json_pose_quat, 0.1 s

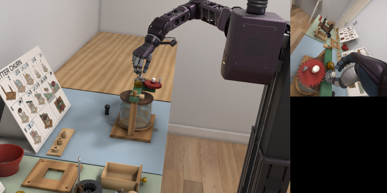R 417 -141 235, 8 0 -100, 50 87 4, 23, tips 13 21 104, 20 57 105, 6 57 105, -8 34 54, -18 33 49. Base. Camera 296 1268 710, 6 -92 -38, -99 -11 10
{"arm": {"position": [0.417, -0.141, 0.235], "rotation": [0.041, 0.258, 0.965, 0.010], "gripper": 0.023, "thumb": [0.013, 0.021, 0.104], "index": [0.020, 0.057, 0.105], "middle": [0.006, 0.057, 0.105], "ring": [-0.008, 0.034, 0.054], "little": [-0.018, 0.033, 0.049]}, "base": [0.000, 0.000, 0.000]}

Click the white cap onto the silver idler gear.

{"arm": {"position": [0.417, -0.141, 0.236], "rotation": [0.040, 0.258, 0.965, 0.010], "gripper": 0.024, "thumb": [0.013, 0.022, 0.104], "middle": [0.006, 0.058, 0.105], "ring": [-0.009, 0.034, 0.055], "little": [-0.017, 0.033, 0.049]}}
